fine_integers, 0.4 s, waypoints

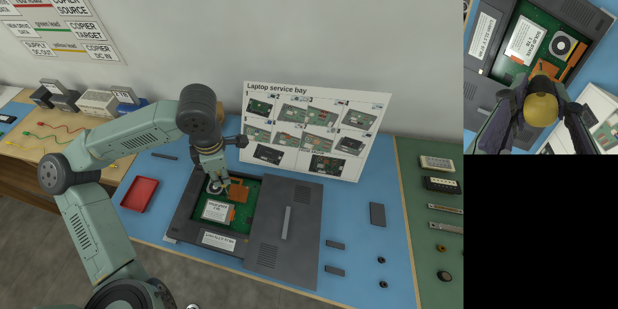R 572 -63 1062, 1 0 -100, 88 47 1, 31. Base. Camera 342 -226 1562, 50 25 -83, 28 -95 -12
57238,-6301,106183,16065,26923,96,3081,0,0,0

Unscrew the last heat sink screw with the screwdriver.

57402,-6225,106274,25864,17773,133,0,-2,2,1
